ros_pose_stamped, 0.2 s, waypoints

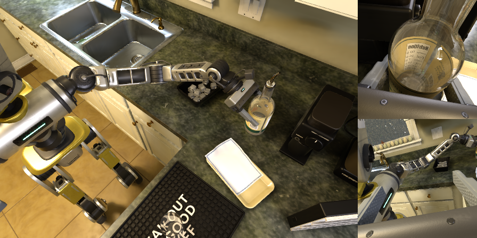R 308 -123 383, -23 97 -13, 97 22 -7, 110. L 611 531 174, 90 2 -44, -5 -99 -14, 75. Camera 688 65 770, -40 39 -83, 76 65 -6
right_pose: {position: {x: 0.3079, y: -0.1232, z: 0.3832}, orientation: {x: -0.487, y: -0.571, z: -0.391, w: 0.533}}
right_gripper: {position: 0.1100}
left_pose: {position: {x: 0.6114, y: 0.5306, z: 0.1744}, orientation: {x: -0.848, y: 0.057, z: -0.525, w: 0.047}}
left_gripper: {position: 0.0745}

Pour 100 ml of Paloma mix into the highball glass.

right_pose: {position: {x: 0.3072, y: -0.1237, z: 0.3830}, orientation: {x: -0.487, y: -0.570, z: -0.392, w: 0.533}}
left_pose: {position: {x: 0.6136, y: 0.4953, z: 0.1818}, orientation: {x: -0.838, y: 0.130, z: -0.522, w: 0.088}}
left_gripper: {position: 0.0645}
